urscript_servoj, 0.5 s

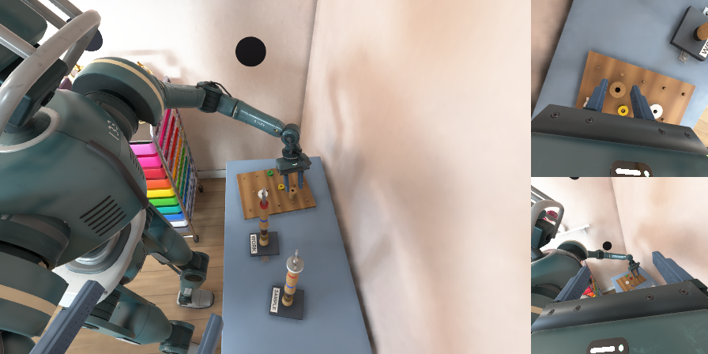R joints 35 47 23 120 -48 84 -17, 318 -230 1358, 13 99 -7, 99 -13 0, 110. L joints 29 54 -46 76 -99 63 -62, 467 356 800, 13 -33 -93, -92 -39 1, 41. Torso joints 476. Camera 427 -281 1626, -7 63 -77, 99 11 0
servoj([0.6132, 0.8185, 0.4013, 2.0948, -0.8389, 1.4617, -0.2987]) # right
rq_move(0) # right
servoj([0.5100, 0.9384, -0.7942, 1.3201, -1.7296, 1.0941, -1.0796]) # left
rq_move(160) # left
set_torso([0.476])

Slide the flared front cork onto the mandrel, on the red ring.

servoj([0.6128, 0.8182, 0.4022, 2.0951, -0.8385, 1.4619, -0.2985]) # right
servoj([0.4952, 0.8758, -0.8101, 1.2117, -1.7366, 1.0414, -1.1489]) # left
